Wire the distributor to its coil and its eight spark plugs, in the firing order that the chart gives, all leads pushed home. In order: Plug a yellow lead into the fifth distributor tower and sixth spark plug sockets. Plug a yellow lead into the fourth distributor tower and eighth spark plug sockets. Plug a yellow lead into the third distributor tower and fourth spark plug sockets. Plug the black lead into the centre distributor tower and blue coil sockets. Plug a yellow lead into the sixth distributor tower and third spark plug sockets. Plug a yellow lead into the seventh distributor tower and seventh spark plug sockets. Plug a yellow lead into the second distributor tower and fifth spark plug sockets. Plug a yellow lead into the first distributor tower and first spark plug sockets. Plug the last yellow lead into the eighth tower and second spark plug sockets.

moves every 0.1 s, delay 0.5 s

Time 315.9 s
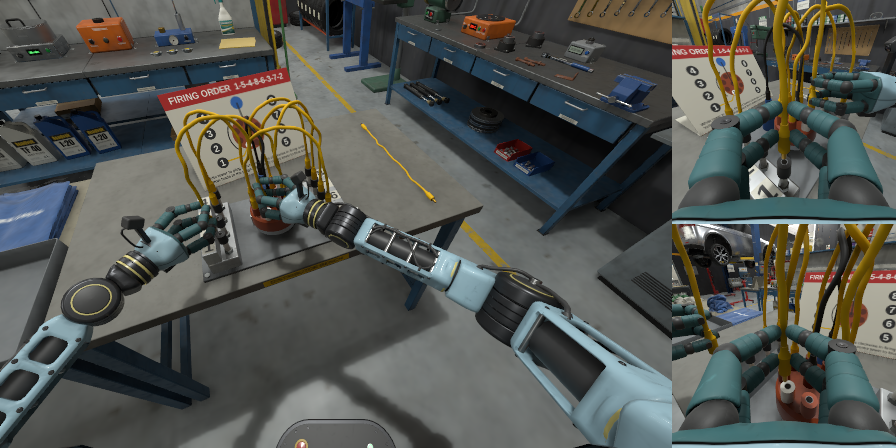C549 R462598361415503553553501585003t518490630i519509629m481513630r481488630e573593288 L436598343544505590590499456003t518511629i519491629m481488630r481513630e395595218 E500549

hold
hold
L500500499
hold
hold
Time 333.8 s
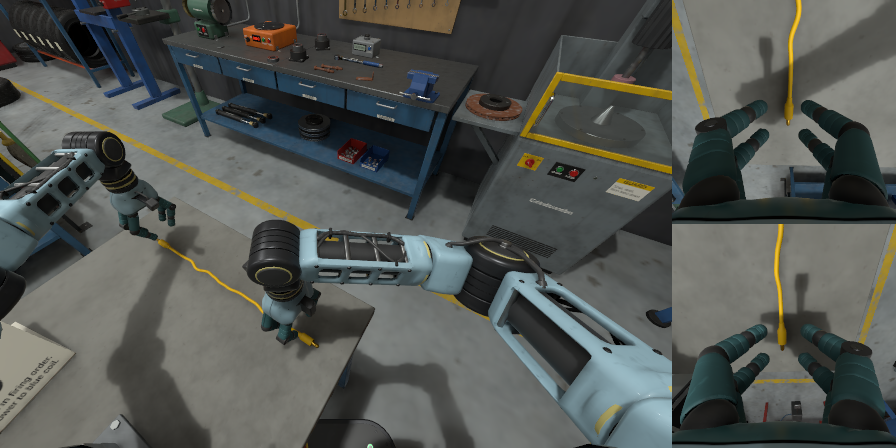C549 R484625298499600501554500584034t519475631i519525631m481525631r481475631e560581296 L391625357501600499449500414034t519525631i519475631m481475631r481525631e397565281 E500549

hold
hold
L502498498
hold
hold
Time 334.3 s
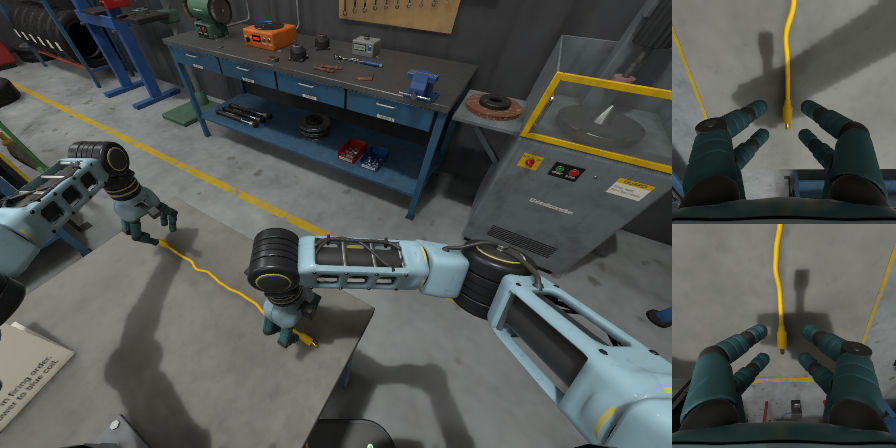C549 R484628298500600501554500584034t519475631i519525631m481525631r481475631e560582295 L390628356500600500446500416034t519525631i519475631m481475631r481525631e396566280 E500549

hold
R500513497499499499500t500505500i500495500m500495500r500505500 L501512495500499500500t500495500i500504500m500506500r500494500
R499526496498498499500 L502525492
R499533496499498499500i500495500m500495500r500505500 L502532493t500495500i500504500
R500530497t500503499i500494498m500494498r500506498 L501530495500499501500t500497499i500503499m500504499r500496499
R501524498t500509497i500485495m500484495r500515495 L501524498t500491498i500512497m500513496r500487496
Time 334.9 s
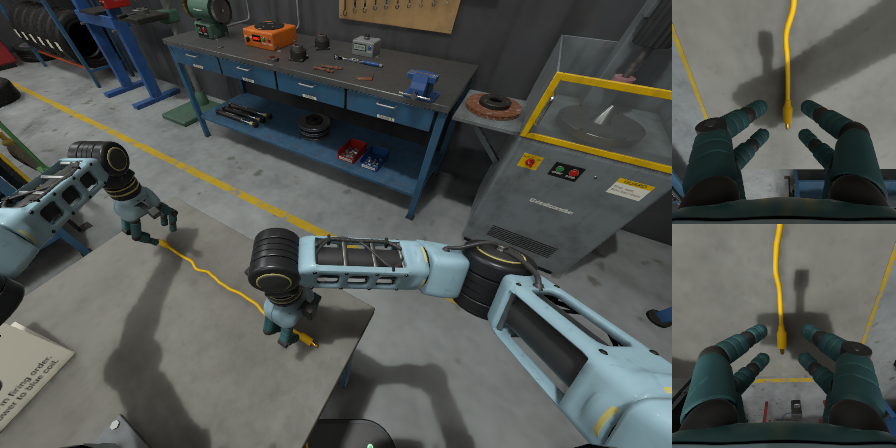C549 R484628298500600500554500584034t519475631i519525631m481525631r481475631e560582295 L390628356500600500446500416034t519525631i519475631m481475631r481525631e396566280 E500549

R502518499t500503500i500495499m500495499r500505499 L502517498t500499500i500502500m500501500r500499500
R502511499t500506498i500490497m500490497r500510497 L502510499i500500501
R501506499t500496502i500507503m500509503r500493503 L501505498t500504501m500494502r500506502
Rm500510503r500492503
Rt500495502m500512504r500490504 Lr500502500
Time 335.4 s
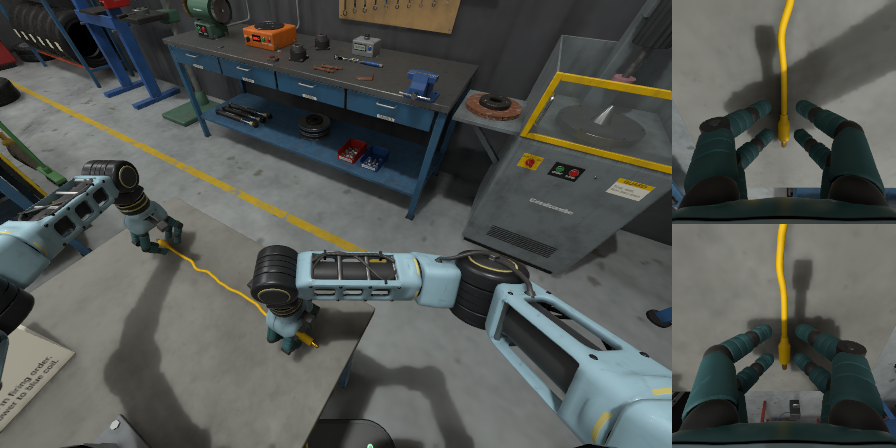C549 R483639297502600499552500585022t519481630i519519630m481518631r481481631e559585293 L390639355499600500448500415023t519519631i519480630m481481631r481519631e397570279 E500549

hold
Rt500503501i500497501m500496501r500504501 Lt500496500i500504500m500505500r500495500
Rm500495500r500505500 Lr500495500
Rt500504500i500496500m500494500r500506500
Rt500505500i500496500m500493499r500506499 Lt500496500i500504500m500505500r500495500
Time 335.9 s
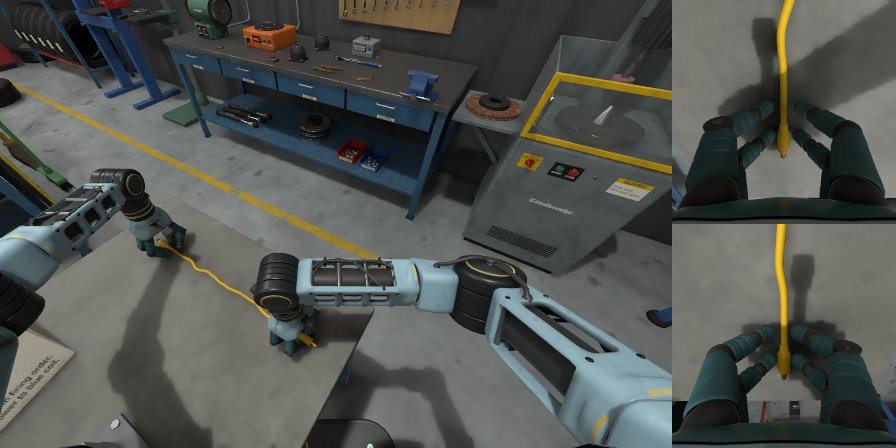C549 R483642297502600499552500586015t519483630i519515630m481516630r481484630e559587293 L390642355499600500448500415019t519518631i519482631m481482631r481518631e398572280 E500549

Rt500509496i500486494m500486494r500514494 Lt500501500i500499500m500501500r500499500
Rt500517492i500474486m500474486r500526486 Lt500492497i500513495m500515494r500485494
Rt500520489i500469481m500467480r500533480 Lt500484492i500525487m500527485r500473485
Rt500515493i500478488m500475487r500525487 Lt500478488i500532479m500535477r500465477
Rt500517492i500475486m500472485r500528485 Lt500480489i500529481r500465478
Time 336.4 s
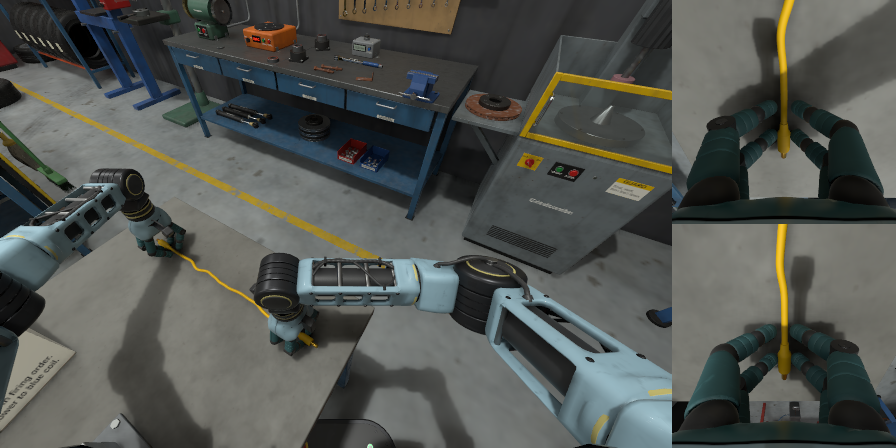C549 R483642297501600499552500586012t519485631i519514631m481515632r481486632e559587293 L390642355499600500448500415013t519514631i519485631m481485631r481515631e398572280 E500549

Ri500474485r500529484 Li500529481m500534478
R501500499t500518491m500472484 L501498499t500480489
R501496499 L501495499
R501489500 L501488499
R501480499t500517491 L501479499
R501479498 L501477498
R502486498
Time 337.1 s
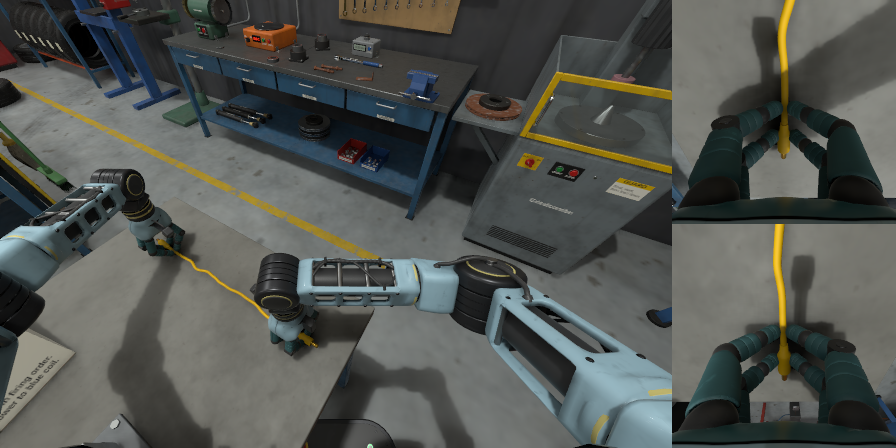C549 R483642297501600499552500586004t518489630i519509630m481513630r481487630e559587292 L390642355499600500448500415003t519510629i519491629m481488630r481513630e398572280 E500549

R501494499
Rt500518491
hold
hold
hold
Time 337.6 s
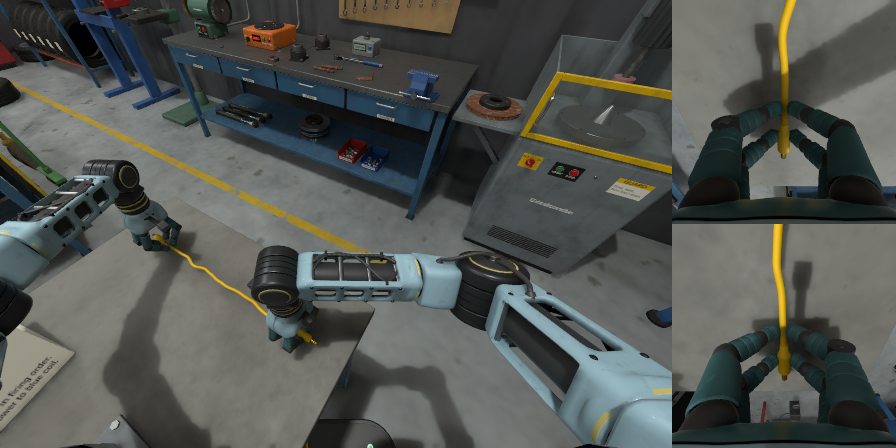C549 R483637297501600499552500586004t518489630i519509630m481513630r481487630e559586293 L390636355499600500448500415003t519510629i519491629m481488630r481513630e396570278 E500549

R503487501501501502500 L505485500499499498500
R505474504502503503500 L511472501498497496500
R510464509504506506500e517488507 L524460504497494493500
R514462513505508508500e523487507 L536457505495491491500
R519465517507510510500 L545457508494489489500
R522468520507511510500 L549460509494489488500
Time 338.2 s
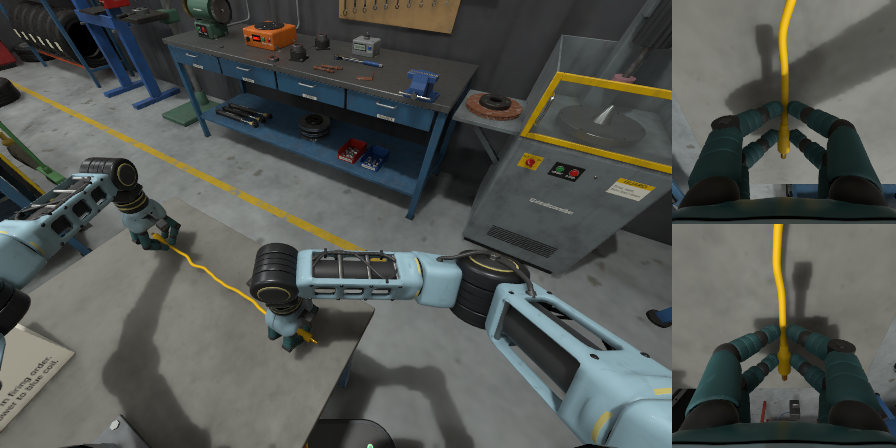C549 R483636297501600499552500585004t518489630i519509630m481513630r481487630e559585293 L390636354499600500448500415003t519510629i519491629m481488630r481513630e396570278 E500549

R526470521508511510500 L551463510495488488500e519489521
R528470520508511509500 L552464510495488488500e520488520
R532470520508511508500 L551464511496488488500
R535469519508512508500t500517491 L550464512497488488500
R538468519508512507500m500472485 L550463513498489489500
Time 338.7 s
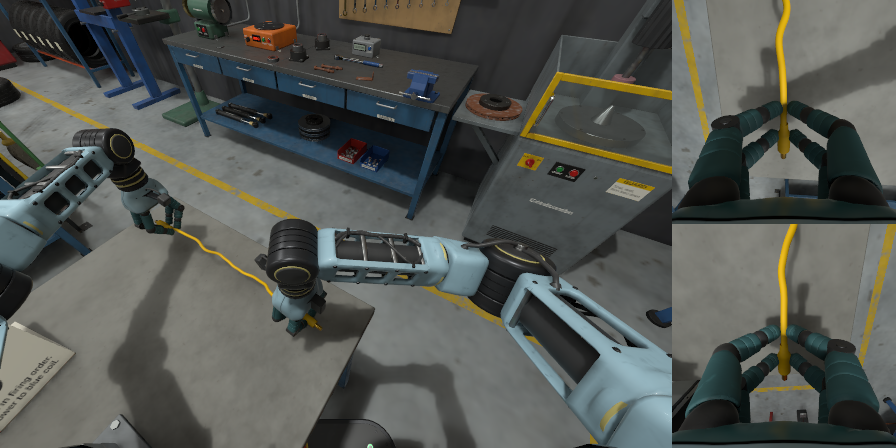C549 R487622302492599506559500581004t518489630i519509630m481513630r481487630e567581295 L401621357510599495456500410003t519510629i519491629m481488630r481512630e398565282 E500549

R540468518508512506500 L550463513498489489500
R540468517507511505500 L550462512498490490500
R539469516507511505500 L549463511499490491500
R536470516506511504500 L550463510499490492500
R533472516506510503500e525486489 L550463509500490492500
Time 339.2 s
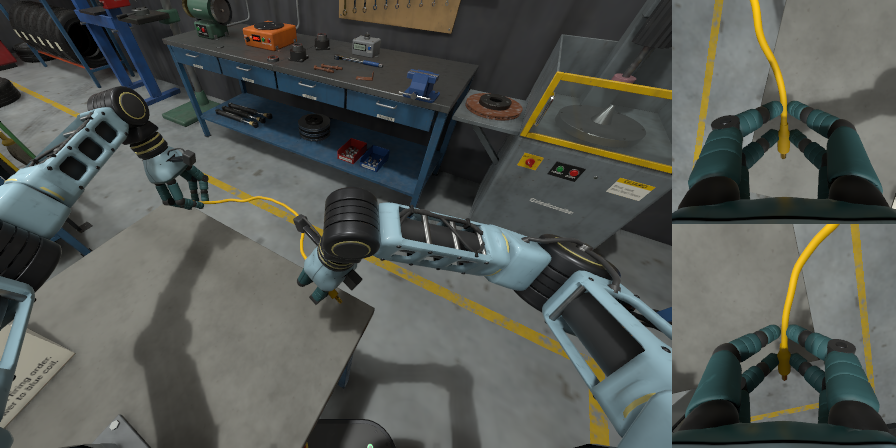C549 R500609311480596520572501569004t518489630i519509630m481513630r481487631e584578293 L424605362529595492474500404003t519510629i519491629m481488630r481513630e406561290 E500549

R528473515505510503500e520486491 L551464508500491493500
R525475515505509503500 L552464506500492493500
R521476515505509502500 L553465504500492493500
R519478515506508502500 L554465503501492493500
R517478515506508502500 L554466503501493493500e523485505
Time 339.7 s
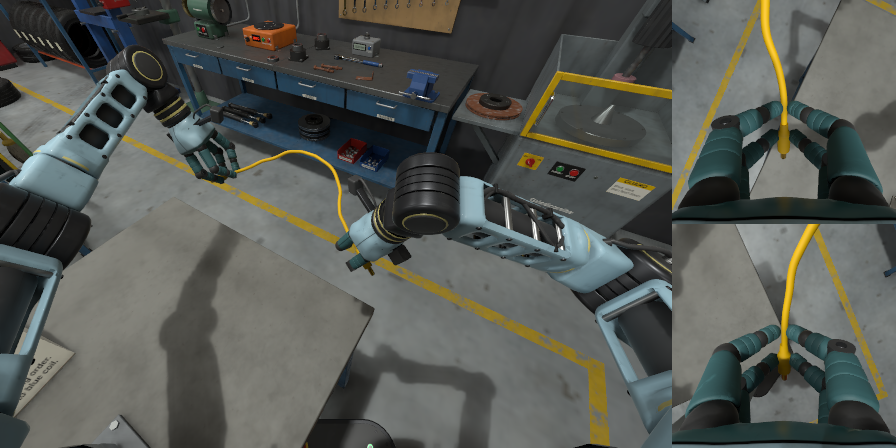C549 R516595319476591535583501555004t518489630i519509630m481513630r481487631e599574288 L445588368543590495489500401003t519510629i519491629m481488630r481513630e415556296 E500549

R517478515506508502500 L553467502501493494500
R519477515506509502500 L553467502501492494500
R521474516506509502500 L553467501501492493500
R526471516506511502500 L553467501502492493500
R531468517506512502500 L552467501502491492500
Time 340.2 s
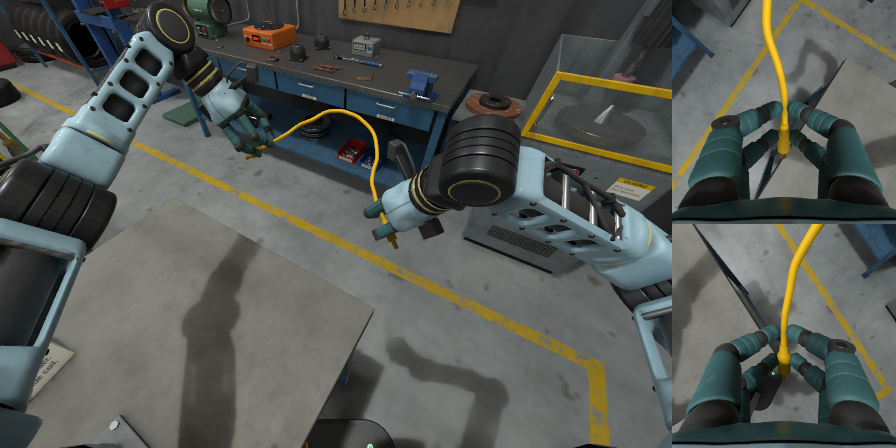C549 R527584327478587545590501543004t518489630i519509630m481513630r481487631e606569284 L469573371552585501503499400003t519510629i519491629m481488630r481513630e425551300 E500549

R537465517507513501500e514485490 L547469501502491492500
R543463516507513501500 L541471501502491493500
R546462515507514500500 L533476501502491493500
R548463513506514500500 L526479501502492494500
R548463512506514500500 L521482501502492494500
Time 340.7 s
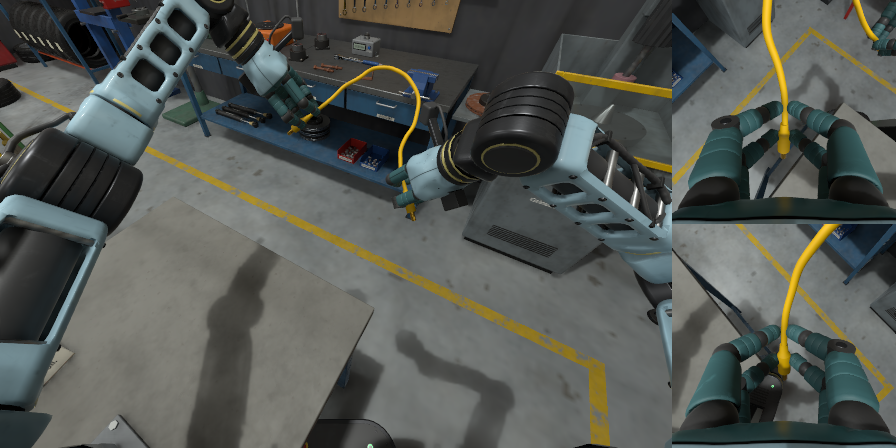C549 R536573334482582555595501530004t518489630i519509630m481513630r481487631e609564282 L493557373560580508514500401003t519510629i519491629m481488630r481513630e436544302 E500549

R548463512506513500500 L517483502503492494500
R548463511506513499500 L516484502503492494500
R548462511506514499500 L516483502503492494500
R548462511506514499500 L518481502503492494500
R546463512506514499500e503486497 L521480502503492494500
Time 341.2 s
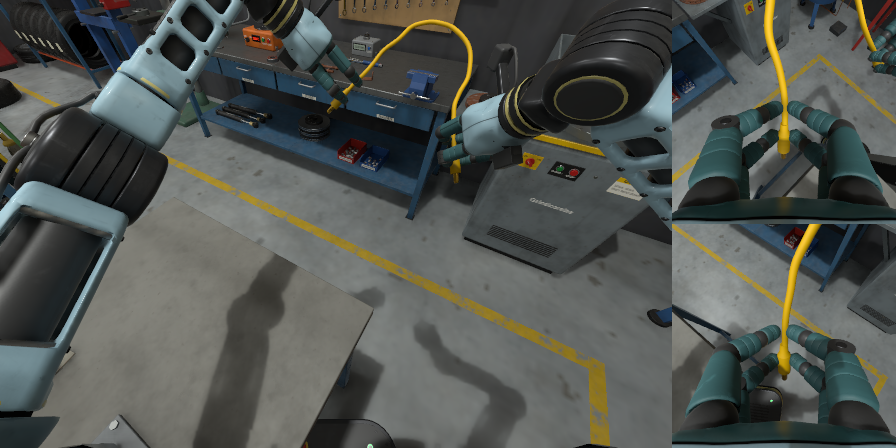C549 R555557342493576565599501510004t518489630i519509630m481513631r481487631e615558277 L511546375565573519528500404003t519510629i519491629m481488630r481513630e445539302 E500549

R540466511507512498500 L522480502503492494500
R530472510506510498500 L522481502503493494500
R517483506504506498500 L514487500
L506493499
hold
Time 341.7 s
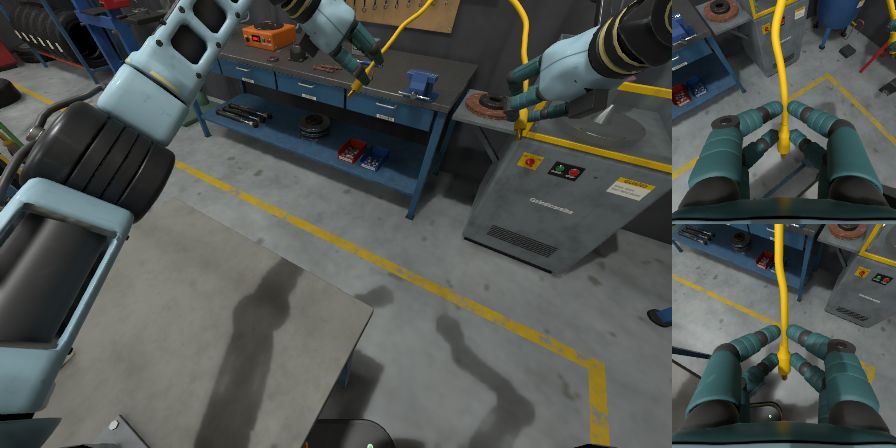C549 R575542347505570571600501492004t518489630i519509630m481513631r481487631e619553273 L518539376568568528538500408003t519510629i519491629m481488630r481513630e447537301 E500549

hold
R498499498501500500500
hold
hold
hold
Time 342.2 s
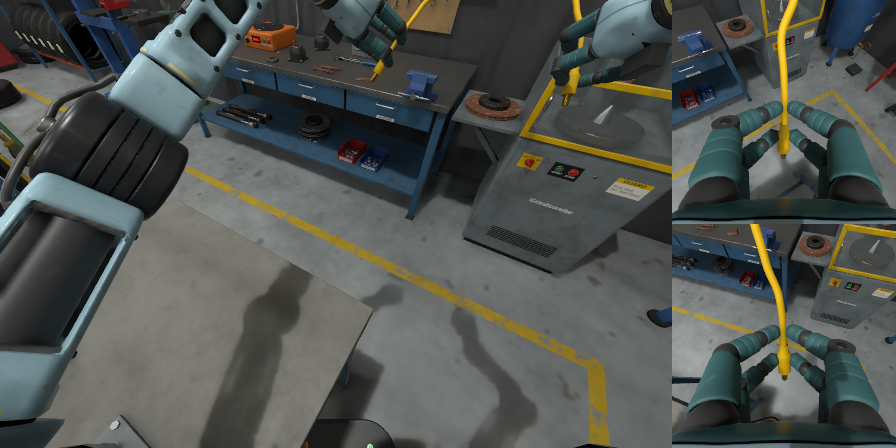C549 R591531352517565574597500477004t518489630i519509630m481513631r481488631e618550273 L527532378570561537547500412003t519510629i519491629m481488630r481513630e452535301 E500549

hold
R497499499 L497500498
R496498499 L496500497
R496498498 L496500497
hold
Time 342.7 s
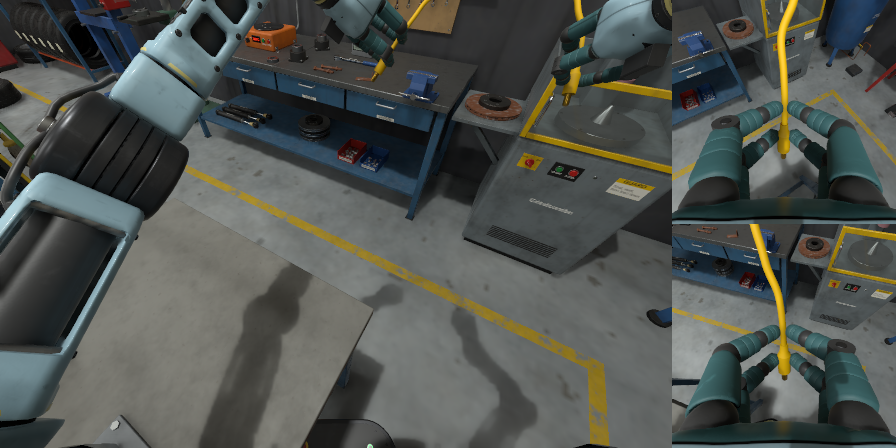C549 R591531352517564575597500477004t518489630i519509630m481513631r481488631e619550273 L527532378570561537547500412003t519510629i519491629m481488630r481513630e452535300 E500549

R498499498
hold
hold
hold
hold
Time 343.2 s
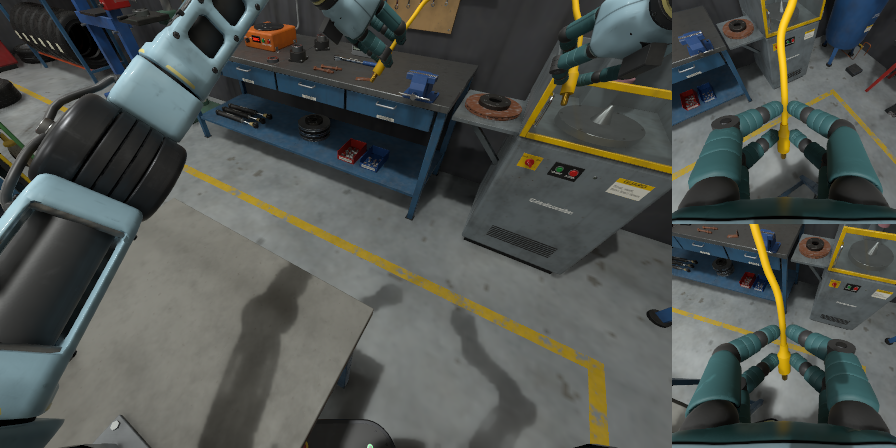C549 R590531352517564575597500477004t518489630i519509630m481513631r481488631e618550273 L527533378570561537547500412003t519510629i519491629m481488630r481513630e451536301 E500549

B494494508
B485482521
B476470535
B471464542
B471465541
B477472532
B487485517
Rm500472484 B494497506
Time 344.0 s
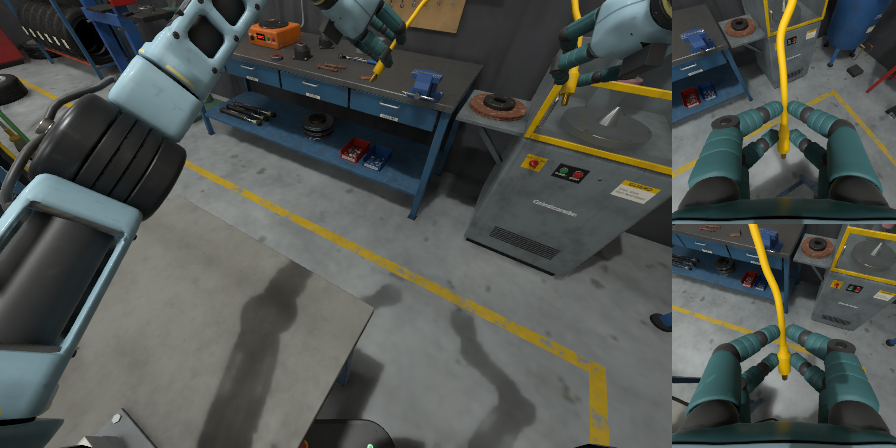C549 R590531352517564574597500477004t518489630i519509630m481513631r481488631e620550271 L527533377570561537547499412003t519510629i519491629m481488630r481513630e453536299 E500549

B492504503
B484507507
B475509510
Rt500518491 B467511513
B459513516
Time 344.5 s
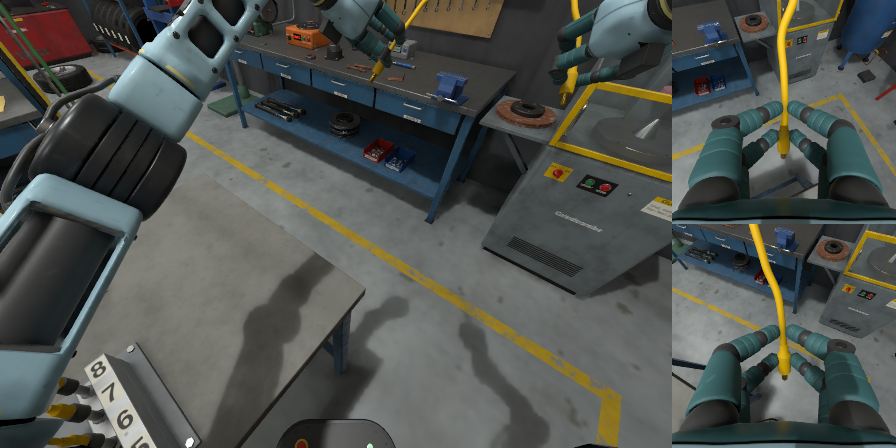C548 R589531353517564575597501477004t518489630i519509630m481513631r481488631e616550276 L526532378570561538547501412003t519510629i519491629m481488630r481513630e449536303 E500549

B452515519
B447517522
B442519524
B438520525
B435521526
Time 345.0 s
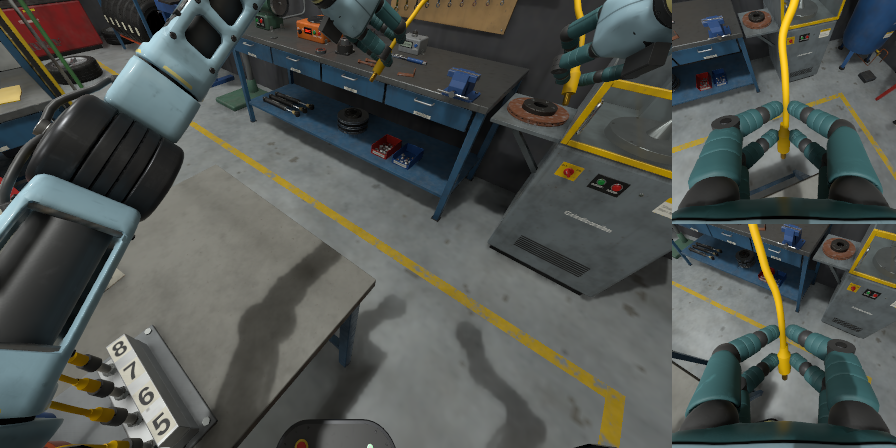C549 R590531351517564575597500477004t518489630i519509630m481513631r481488631e619550272 L527532377570561537547500412003t519510629i519491629m481488630r481513630e450536300 E500549

B433522527
B431522528
B431522528
B432522528
Rm500472485 B435521526
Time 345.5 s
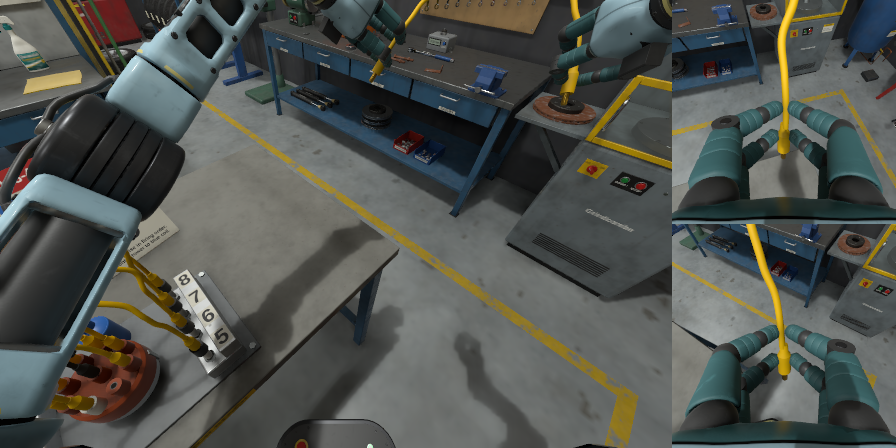C549 R590531352517564575597500477004t518489630i519509630m481513631r481488631e619550272 L526533377570561537547500412003t519510629i519491629m481488630r481513630e451536300 E500549

Ri500475486 B438520525
Rr500528485 B442519524
B447517522
B452515519
B459513516
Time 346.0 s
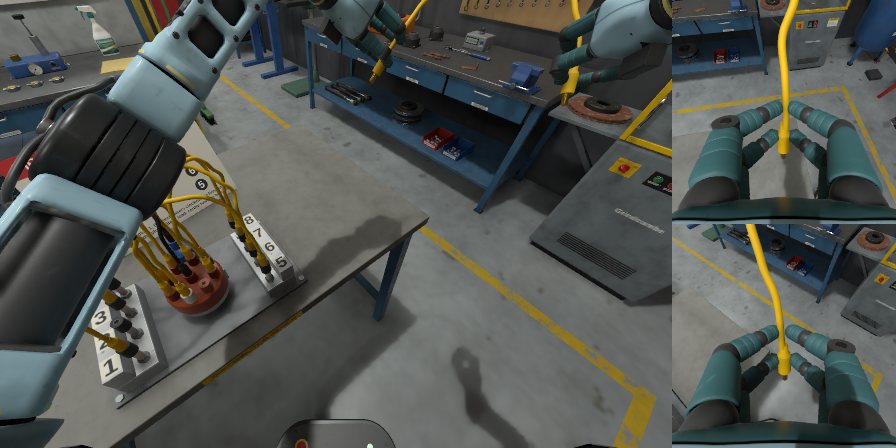C549 R590531352517564575597500477004t518489630i519509630m481513631r481488631e619550273 L527532378570561537547500412003t519510629i519491629m481488630r481513630e451536301 E500549

Rt500517492m500473485 B466511514
Ri500476486 B474509511
Rr500527485 B482507507
Ri500476487m500473486 B491504504
hold
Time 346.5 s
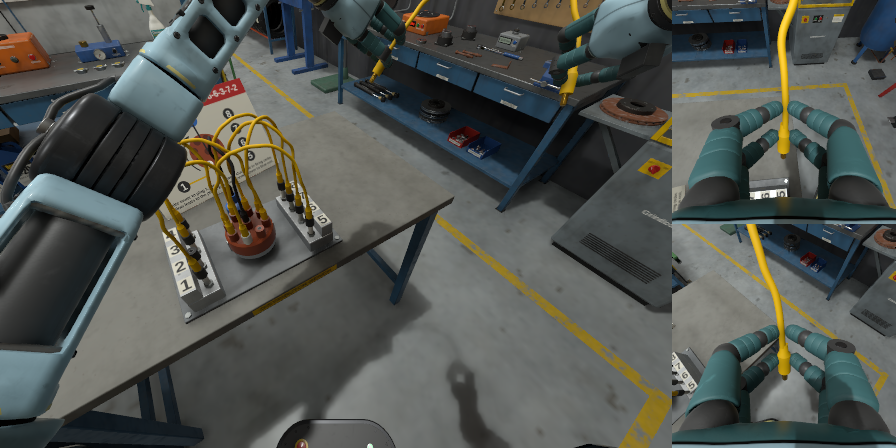C549 R590531352517564575597500477004t518489630i519509630m481513631r481488631e619550274 L527532378570561537547500412003t519510629i519491629m481488630r481513630e452536301 E500549

Rm500474486
Ri500477487r500527486
hold
Rr500526486
Rt500516492
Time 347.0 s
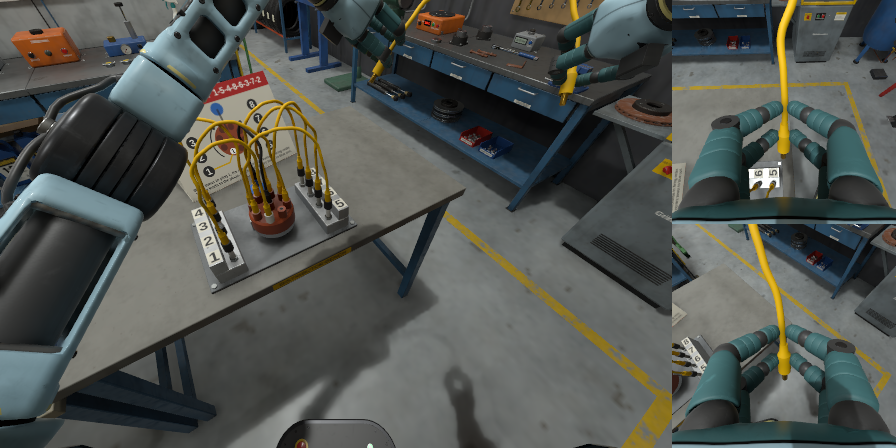C549 R590531353517564575597500477004t518488630i519509630m481513631r481488631e619550274 L527532378570561537547500412003t519510629i519491629m481488630r481513630e452536301 E500549

hold
hold
hold
hold
hold
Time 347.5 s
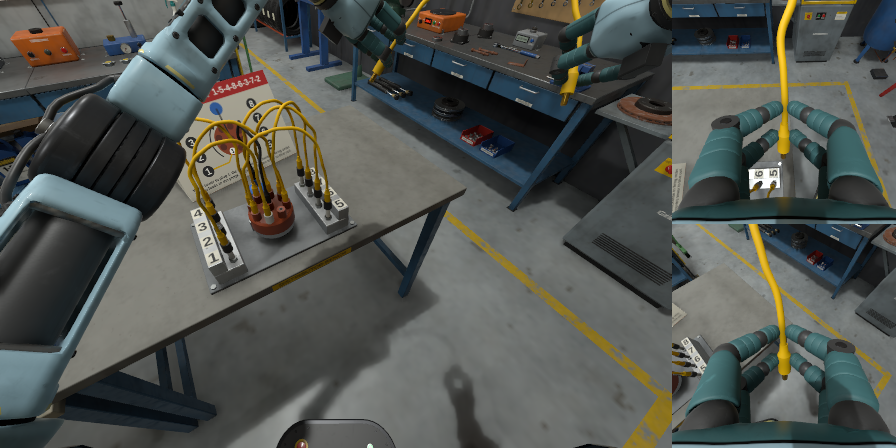C549 R590531352517564575597500477004t518488630i519509630m481513631r481488631e618550273 L527532378570561537547500412003t519510629i519491629m481488630r481513630e451536301 E500549

hold
hold
hold
hold
hold
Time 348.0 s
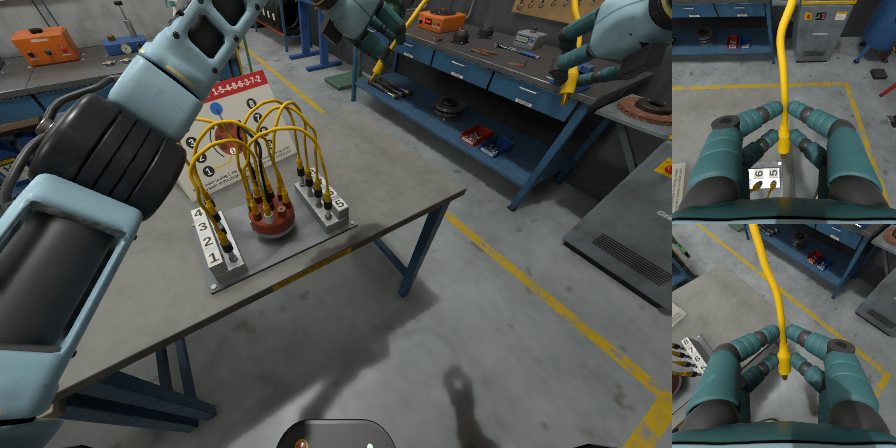C549 R590531352517564575597500477004t518488630i519509630m481513631r481487631e618550273 L527533378570561537547500412003t519510629i519491629m481488630r481513630e451536301 E500549

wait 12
Rr500527486
hold
Rt501517492
hold
hold
Ri500478488r500526486
Rt500516492m500475487
hold
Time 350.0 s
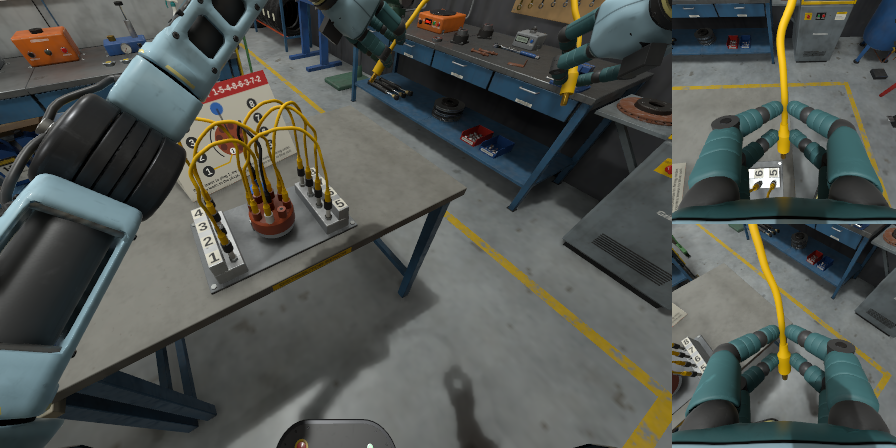C549 R590531352517564575597500477004t518488630i519509629m481513631r481487631e618550273 L527533378570561537547500412003t519510629i519491629m481488630r481513630e451536301 E500549

R496499499 L497500498
R489501501501497500500 L492502499501499499500
R478503502503494499500 L485504499501499497500
R465508501504490499500 L474505496502500495500
R453511499505486499500 L466505492503502493500
R444511497504483500500 L460502489505504492500
R440510496504481500500 L458498488505506491500
R439508495504480500500e491507511 L457494487505507490500
R439506495504479501500 L455493486505507489500
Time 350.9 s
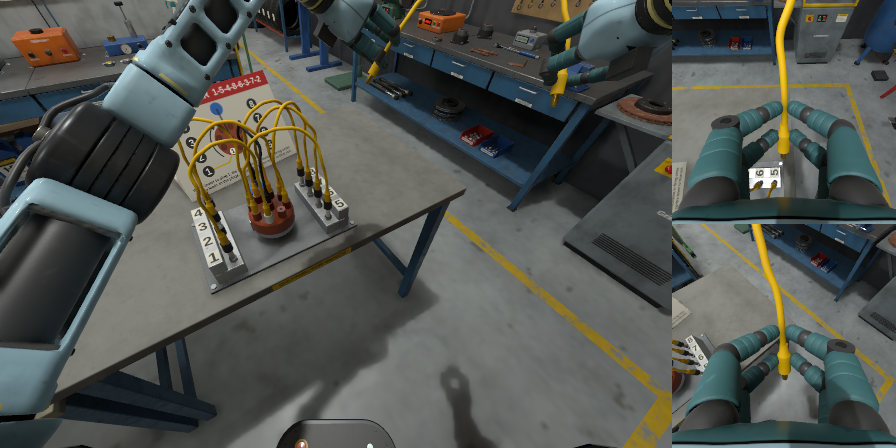C549 R585532353514563577598500482004t518488630i519509629m481513631r481487631e618550274 L524533378571559539548500412003t519510629i519491629m481488630r481513630e448538301 E500549

R439504495504478501500 L452493483505506488500
R439502496504478501500 L448495480504506488500m500534478e460525484
R440501497505479502500 L445498476504506488500
R442501498505480502500 L443501474504505489500
R445501499505481503500 L442504472504504489500
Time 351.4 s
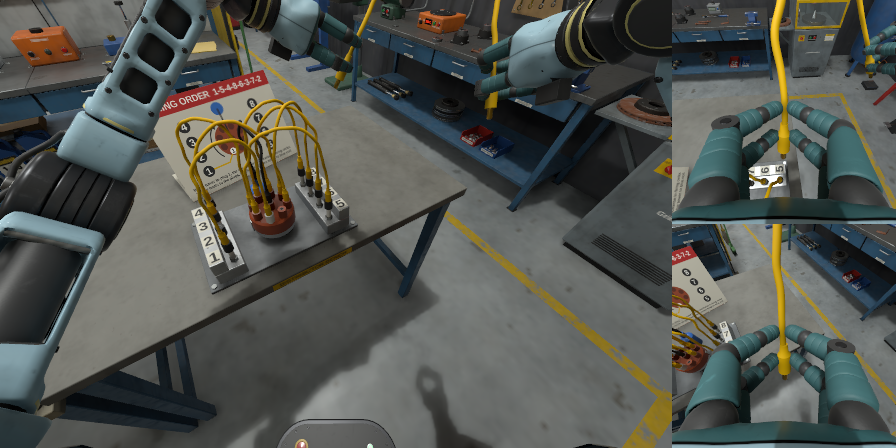C549 R561537352494557582600500508004t518488630i519509629m481513631r481487631e615554278 L507533374580547538542500409003t519510629i519491629m481488630r481513630e430550301 E500549

R448501500505482503500 L443506471504503490500
R451502500506483504500 L445509471503503490500
R452503500506483504500 L445511471503502491500
R451506499506483504500e482511510 L445513472502502492500
R449508498506482504500e479513510 L446515474502502494500
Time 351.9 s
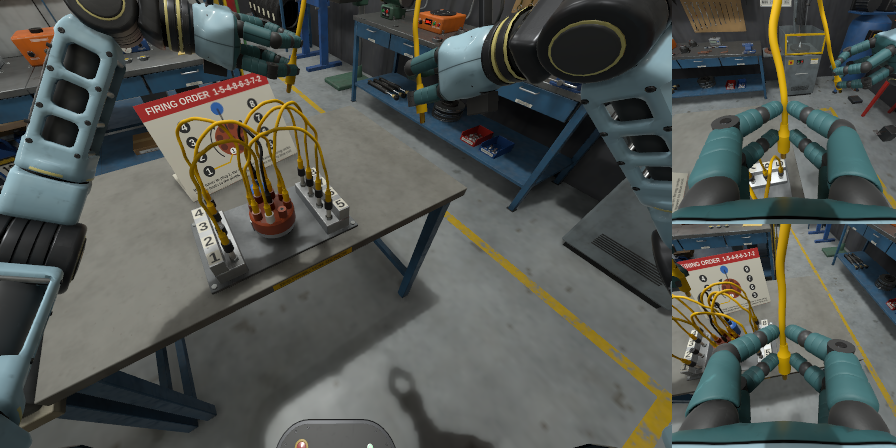C549 R534538352467552579592500538004t518488630i519509629m481513631r481487631e608557285 L484531365589529534536500407002t519510629i519491629m481488630r481513630e412563293 E500549

R446512497506482505500e478516509 L446517477502502495500
R445516496506482506500e476518508 L448520480
R445521496506482507500e476520506 L450524483500500498500
R447527495506483508500 L454528486
R452534496506485508500 L459534489500498499500
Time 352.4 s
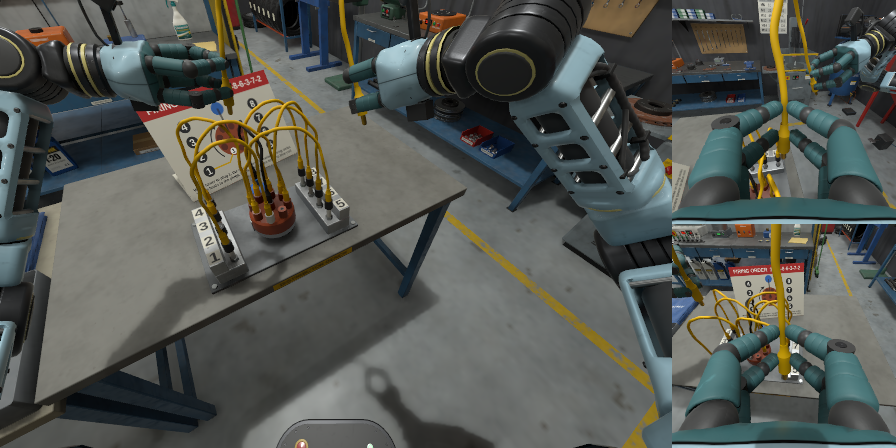C549 R511539352445544571579500561004t518488630i519509629m481513631r481487631e599561291 L459535353593514534534500406002t519510629i519491629m481488630r481513630e397575277 E500549

R460540498506488509500 L465540492500496500500
R471546501506491509500 L473546494500494500500
R482550505506495509500 L481549495500492500500
R492554509505499509500 L488554497500490500500
R498557512505502509500e498534480 L494558498500489500500e510525471
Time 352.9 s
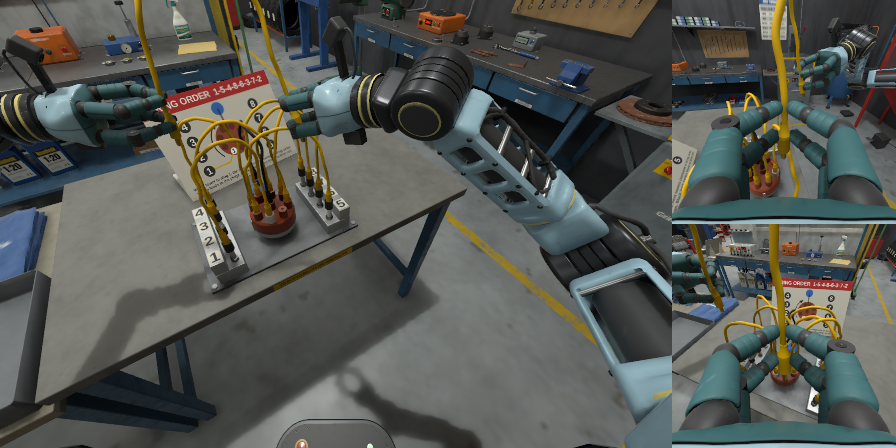C549 R486548351424532557560501580004t518488630i519509630m481513631r481487631e589569295 L437546345594510534534499406003t519510629i519491629m481488630r481513630e390581263 E500549

R501559514505504508500e496532479 L500561501500489499500e514526473
R501560516505505508500e493529481 L506562504500489499500
R498559518505505507500 L513560507501490499500
R494555519504504506500 L517556510501491499500
R490545518 L520546512501494499500
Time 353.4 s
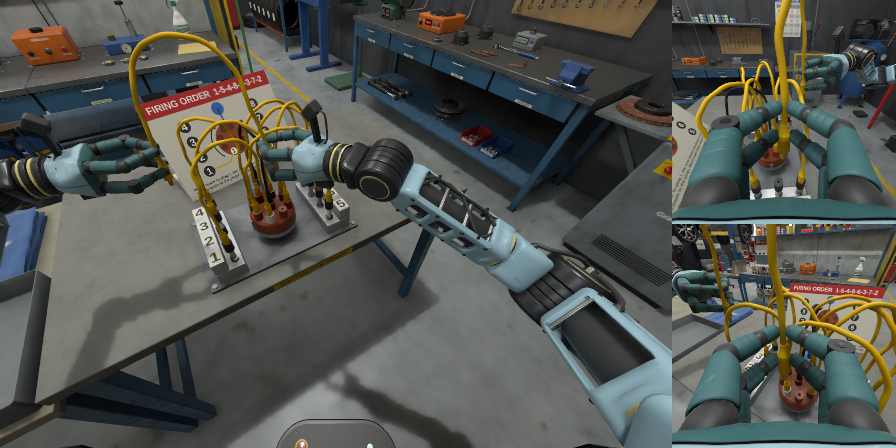C549 R475568353416517551552501585004t518488630i519509630m481513631r481487631e584585290 L426567344589509545545499411003t519510629i519491629m481488630r481513630e390589250 E500549

R489533515502501502500 L518534512
R493518509 L513519507500498500500
hold
hold
L501498498
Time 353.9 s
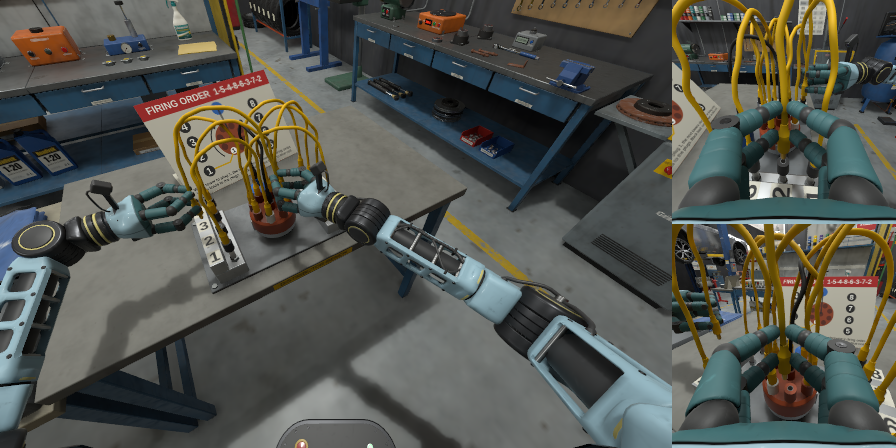C549 R473594361418504557557501582004t518488630i519509630m481513631r481487631e580596283 L430593348581506558558499419003t519510629i519491629m481488630r481513630e398601241 E500549

hold
hold
hold
R502499499 L502499500
R503499499 L503498500
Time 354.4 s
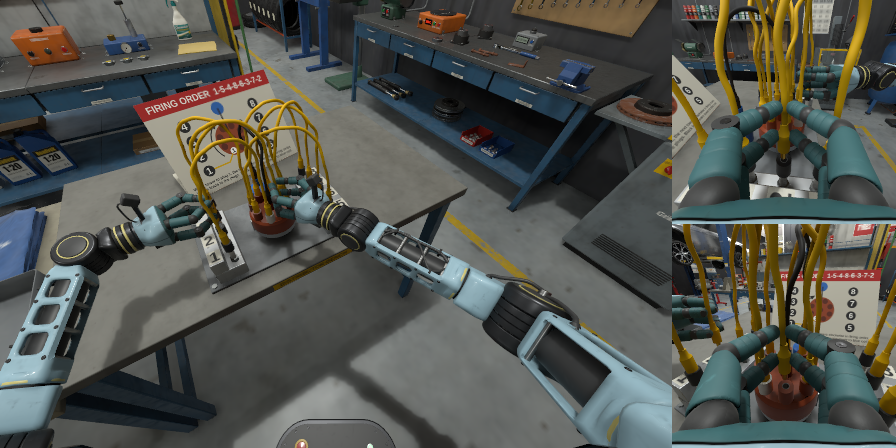C549 R471600365418502557557501582004t518488630i519509630m481513631r481487631e576596285 L434600350580506560560499420003t519510629i519491629m481488630r481513630e403605242 E500549

hold
hold
hold
R502503498499500501500 L502501499501500499500
R503506498 L502503499501500498500
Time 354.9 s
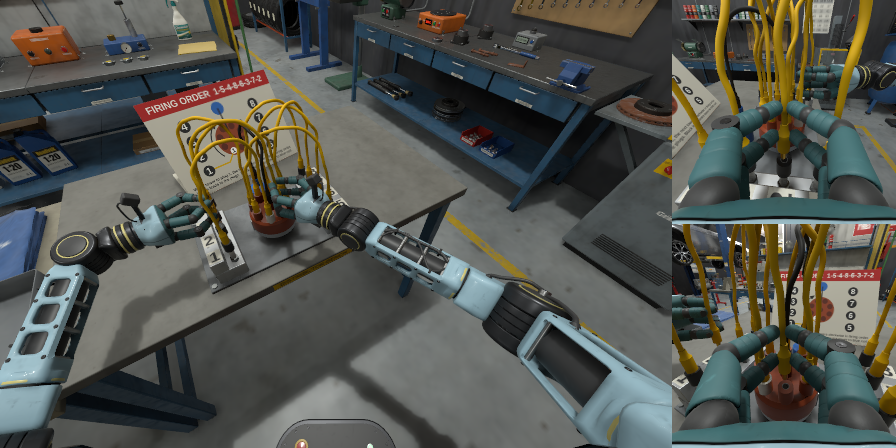C549 R471600365418502558558501582004t518488630i519509630m481513631r481487631e576596285 L434600350580506560560499420003t519510629i519491629m481488630r481513630e403605242 E500549

R503508498 L502505498501500498500
R503507499 L502506499
R502508499 L501507499
R501507499 L501507499
hold
hold
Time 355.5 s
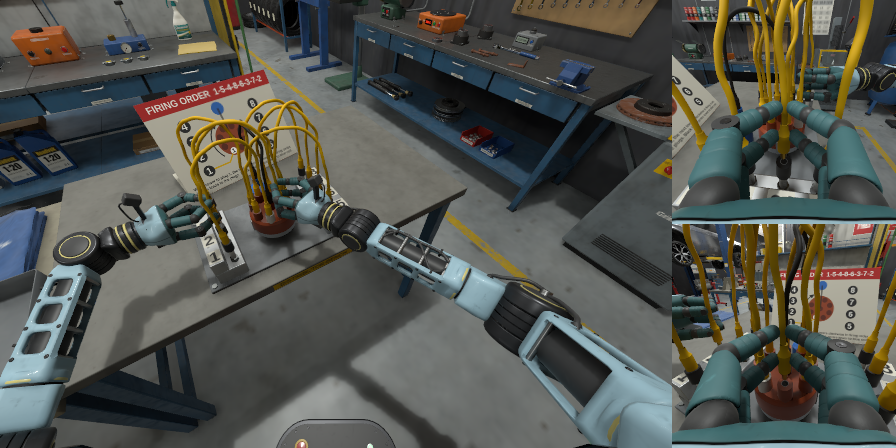C549 R472601365418502557558502582004t518488630i519509630m481513631r481487631e576596285 L434601351580504560560499420003t519510629i519491629m481488630r481513630e404605242 E500549

R501502500m500474486
L502505500
hold
hold
L501501500
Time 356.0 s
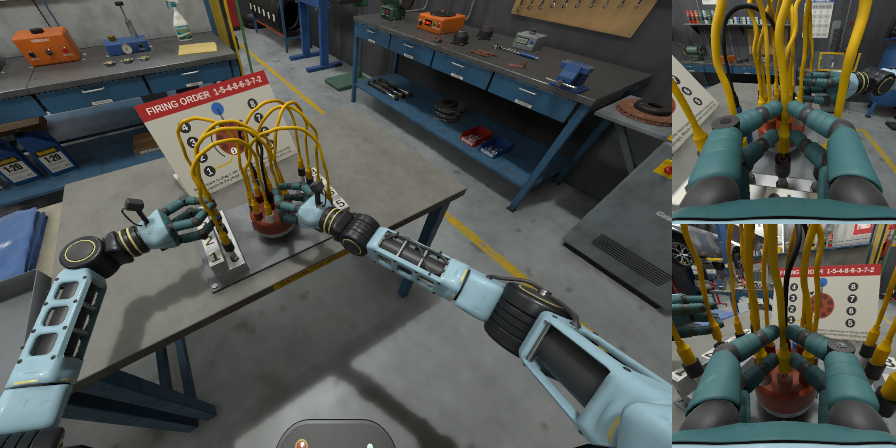C549 R472604365418502557557502582004t518488630i519509630m481513631r481487631e576596285 L434603351580503560560499420003t519510629i519491629m481488630r481513630e405606243 E500549

L501497500
L500496499
L500496499498500501500
L500499498
L501502499
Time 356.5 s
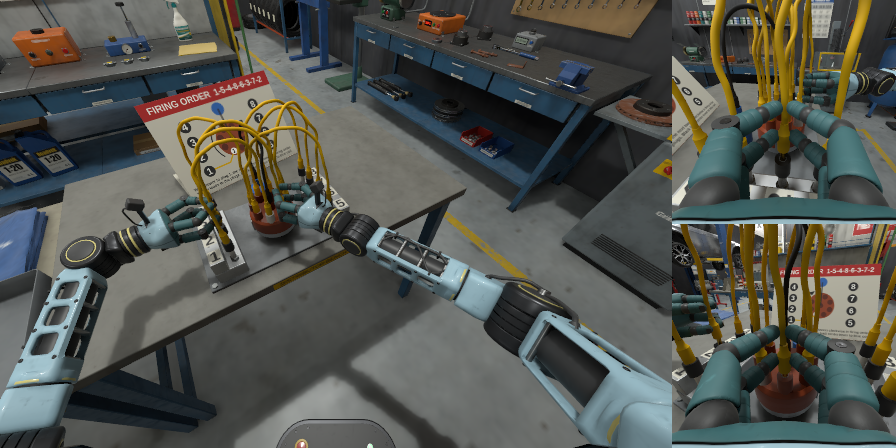C549 R472605365418502557558502582004t518488630i519509630m481513631r481487631e576596286 L434603351580503560560499420003t519510629i519491629m481488630r481513630e405607243 E500549

L501506499
L501507499
hold
hold
hold
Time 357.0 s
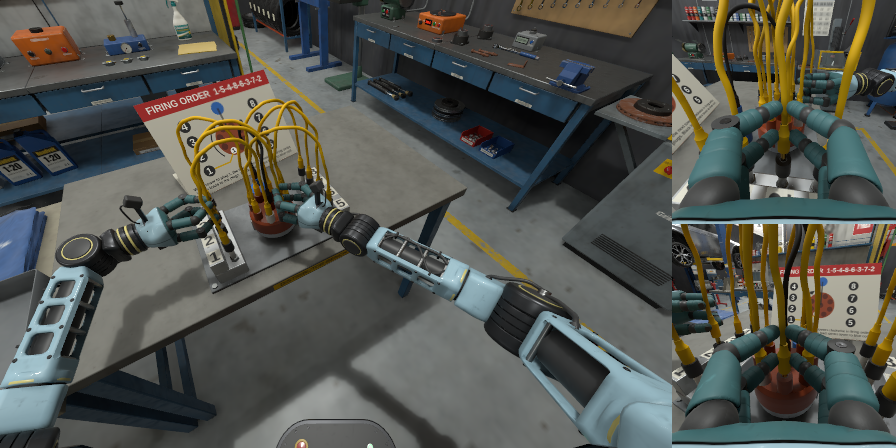C549 R472605365418502557557502582004t518488630i519509630m481513631r481487631e576596285 L434602351580505560560498420003t519510629i519491629m481488630r481513630e404606242 E500549

R500504499 L501506499
R500508499 L502509499500500500500
R500512499 L502512499
R500512499 L501512499
R500513499 L501514499
